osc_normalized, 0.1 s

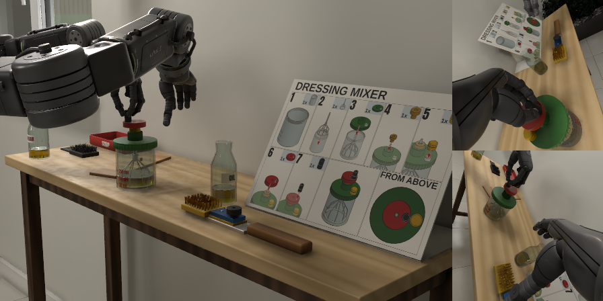R 445 -318 209, 7 7 -100, 70 71 10, 81, tips 13 -25 94, 17 104 95, 3 104 96, -11 105 93, -24 99 76. L 512 -57 184, 4 -3 -100, -50 87 -5, 8, tips 12 -29 104, 20 -48 105, 5 -50 105, -9 -36 47, -18 -35 43. Base. Camera -256 -1255 394, 65 73 -21, 74 -67 1

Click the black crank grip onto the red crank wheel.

[0.000, 0.000, 0.000, 0.000, 0.000, 0.000, -1.00, 0.000, 0.000, 0.000, 0.000, 0.000, 0.000, 0.000, 0.000, 0.000, 0.000, 0.000, 0.000, 0.000, 0.000, 0.000, -0.003, 0.001, -0.010, 0.000, 0.000, 0.000, 1.00, -0.001, -0.013, -0.006, 0.000, 0.000, 0.000, 0.001, 0.012, -0.002, 0.000, 0.000, 0.000, 0.000, 0.000, 0.000, 0.000, 0.000, 0.000]
